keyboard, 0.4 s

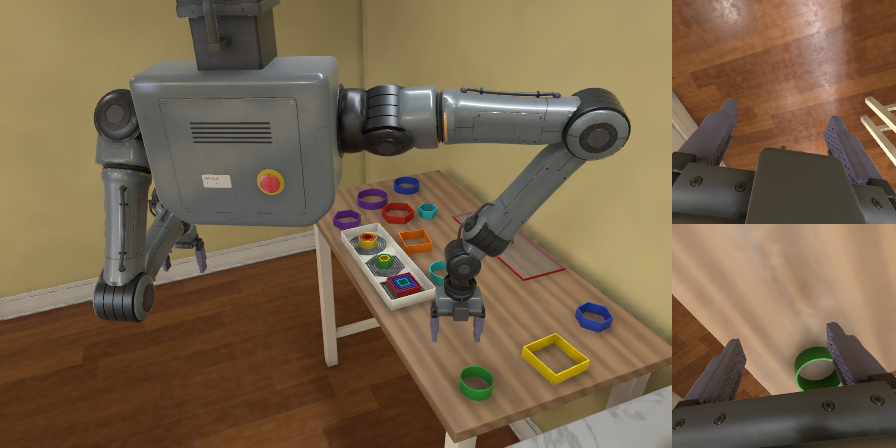R 236 817 868, 0 100 -1, 100 0 -6, 85. L -454 781 1135, 0 100 0, 99 0 -13, 94. Base. Camera 1753, -2 51 86, 100 5 0

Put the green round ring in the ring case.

R> d26 f12 s75 e6
